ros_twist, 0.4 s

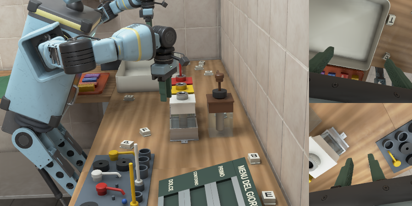R 460 -364 204, 0 0 -100, -40 -92 0, 32. L 383 404 291, 0 0 -100, -2 -100 0, 110. Base. Camera 481 -1792 684, -4 94 -33, 100 2 -6

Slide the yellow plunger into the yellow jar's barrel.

right_twist: {linear: {x: -0.055, y: -0.227, z: -0.002}, angular: {x: 0.02, y: 0.00, z: -0.37}}
right_gripper: {position: 0.032}
left_twist: {linear: {x: 0.000, y: 0.000, z: 0.000}, angular: {x: 0.00, y: 0.00, z: 0.00}}
left_gripper: {position: 0.110}
cmd_vel: {linear: {x: 0.000, y: 0.000}, angular: {z: 0.000}}
